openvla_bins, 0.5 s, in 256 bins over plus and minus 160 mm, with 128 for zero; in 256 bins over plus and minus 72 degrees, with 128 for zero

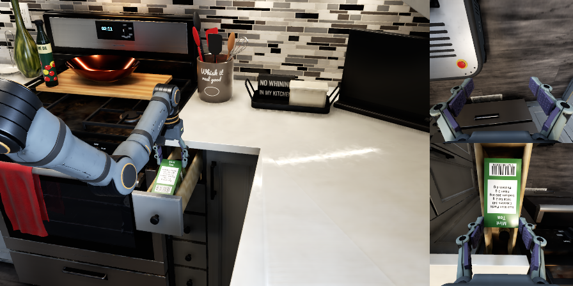R -136 57 1209, 1 85 53, -98 -10 18, 69. L -814 616 1123, -5 82 57, -97 -18 17, 106. Camera 1527, 0 -88 -48

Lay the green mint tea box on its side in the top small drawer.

130 142 147 126 128 129 161 128 128 128 128 128 128 255
